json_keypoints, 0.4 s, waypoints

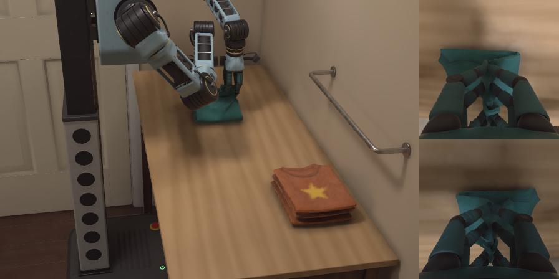R 309 88 887, 0 7 -100, 3 100 7, 0, tips 18 -6 131, 19 10 132, -19 10 131, -19 -8 131. L 421 86 886, 1 7 -100, -3 -100 -7, 0, tips 18 6 131, 19 -9 132, -19 -12 131, -19 6 131. Base. Camera -23 -1632 1732, 18 84 -52, 98 -19 3
{"right": {"points": [309.3, 80.1, 1006.5, 309.2, 78.3, 886.0, 309.8, 98.2, 887.4], "thumb": [18.2, -5.7, 130.7], "index": [18.6, 10.3, 131.5], "middle": [-18.6, 9.9, 131.2], "ring": [-18.6, -7.7, 130.9]}, "left": {"points": [420.7, 77.5, 1005.7, 421.1, 76.0, 885.3, 421.8, 95.9, 886.7], "thumb": [18.5, 6.3, 131.3], "index": [18.6, -9.5, 131.5], "middle": [-18.6, -12.2, 130.6], "ring": [-18.6, 5.7, 130.5]}, "base": [0.0, 0.0, 0.000]}

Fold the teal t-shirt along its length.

{"right": {"points": [309.1, 78.7, 1005.8, 309.0, 76.9, 885.4, 309.6, 96.9, 886.8], "thumb": [18.3, 20.0, 115.1], "index": [18.6, -27.3, 104.7], "middle": [-18.6, -25.9, 106.3], "ring": [-18.6, 26.5, 106.3]}, "left": {"points": [420.5, 76.2, 1005.2, 420.9, 74.6, 884.7, 421.6, 94.7, 886.2], "thumb": [18.5, -19.4, 115.5], "index": [18.6, 28.0, 104.9], "middle": [-18.6, 22.5, 107.9], "ring": [-18.6, -27.8, 105.8]}, "base": [-0.1, 0.0, 0.000]}
